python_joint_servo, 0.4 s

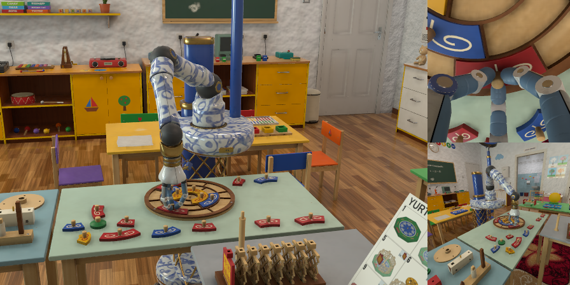R joints 48 60 34 89 -42 46 -9, 505 -222 782, 0 1 -100, 98 21 0, 8, tips 0 -13 146, 10 5 146, -10 6 146. Torso joints 531. Base. Camera 1965 -417 1480, -93 21 -31, 22 98 1
arm.servo_j([0.841, 1.051, 0.585, 1.552, -0.741, 0.799, -0.149])
arm.gripper.move(0.008)
arm.move_thumb(0.000, -0.013, 0.146)
arm.move_index(0.010, 0.005, 0.146)
arm.move_middle(-0.010, 0.006, 0.146)
torso.move(0.531)
base.move(0.000, 0.000, 0.000)

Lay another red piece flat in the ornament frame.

arm.servo_j([0.840, 1.053, 0.582, 1.554, -0.744, 0.792, -0.146])
arm.gripper.move(0.011)
arm.move_thumb(0.000, -0.014, 0.146)
arm.move_index(0.011, 0.007, 0.147)
arm.move_middle(-0.012, 0.007, 0.147)
